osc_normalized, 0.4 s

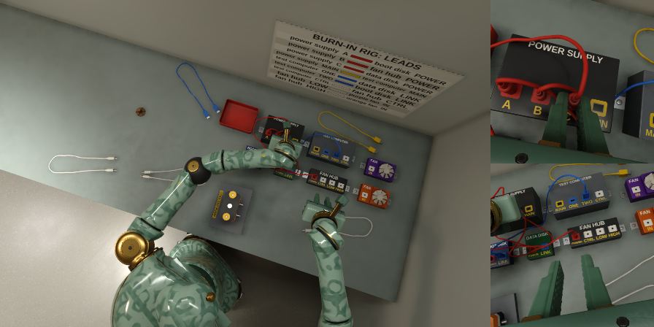R 651 -42 274, 50 28 -82, 49 -87 0, 22. L 757 195 94, 48 28 -83, 50 -86 0, 11. Base. Camera 418 67 1272, 13 13 -98, 74 -67 1

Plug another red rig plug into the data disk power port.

[0.000, 0.000, 0.000, 0.000, 0.000, 0.000, 0.61, 0.001, 0.001, -0.062, 0.000, 0.000, 0.000, 1.00, 0.000, 0.000, 0.000]
